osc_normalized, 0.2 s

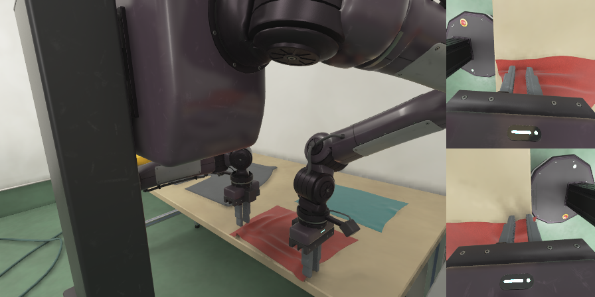R 294 -111 23, 0 0 -100, -100 0 0, 19. L 324 147 34, 0 0 -100, 100 2 0, 19. Base. Camera -191 -405 455, 61 75 -24, 77 -64 -5

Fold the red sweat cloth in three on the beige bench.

[-0.002, -0.006, 0.001, 0.000, -0.006, 0.000, 0.61, -0.064, -0.024, -0.010, 0.002, 0.000, 0.063, 0.65, 0.000, 0.000, 0.000]
